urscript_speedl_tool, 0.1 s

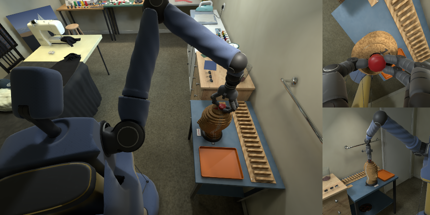R 345 749 603, 0 100 0, 75 0 -66, 34, tips 0 -30 158, 15 28 160, -15 26 159. Base. Camera 1060, -4 77 64, 100 5 0

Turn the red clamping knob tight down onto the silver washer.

speedl(in_tool([0.000, 0.000, 0.000, 0.01, -0.01, 1.85]), a=5)
rq_move(224)
set_thumb([0.000, 0.000, 0.000])
set_index([0.000, 0.000, 0.000])
set_middle([0.000, 0.000, 0.000])
set_base([0.000, 0.000, 0.00])
